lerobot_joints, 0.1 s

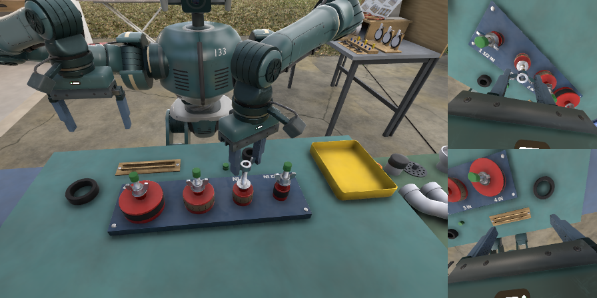R joints 124 54 -95 109 -64 104 -122, 388 -235 186, 0 0 -100, -1 -100 0, 110. L joints 127 17 -119 80 -53 82 -100, 498 81 140, 0 0 -100, 49 -87 0, 48. Torso joints 268. Base. Camera 837 -4 473, -76 8 -65, 10 99 1
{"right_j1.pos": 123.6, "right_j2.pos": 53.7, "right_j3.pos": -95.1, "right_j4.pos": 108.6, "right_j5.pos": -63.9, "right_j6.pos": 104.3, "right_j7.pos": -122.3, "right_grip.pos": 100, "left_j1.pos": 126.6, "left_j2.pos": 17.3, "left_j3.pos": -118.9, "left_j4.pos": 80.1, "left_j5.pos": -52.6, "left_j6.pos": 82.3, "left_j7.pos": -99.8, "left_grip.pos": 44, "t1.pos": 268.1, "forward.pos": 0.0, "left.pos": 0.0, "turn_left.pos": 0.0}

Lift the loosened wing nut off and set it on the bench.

{"right_j1.pos": 123.6, "right_j2.pos": 53.7, "right_j3.pos": -95.1, "right_j4.pos": 108.6, "right_j5.pos": -63.9, "right_j6.pos": 104.4, "right_j7.pos": -122.2, "right_grip.pos": 100, "left_j1.pos": 128.9, "left_j2.pos": 19.2, "left_j3.pos": -117.3, "left_j4.pos": 80.7, "left_j5.pos": -52.0, "left_j6.pos": 85.5, "left_j7.pos": -102.0, "left_grip.pos": 35, "t1.pos": 268.0, "forward.pos": 0.0, "left.pos": 0.0, "turn_left.pos": 0.0}
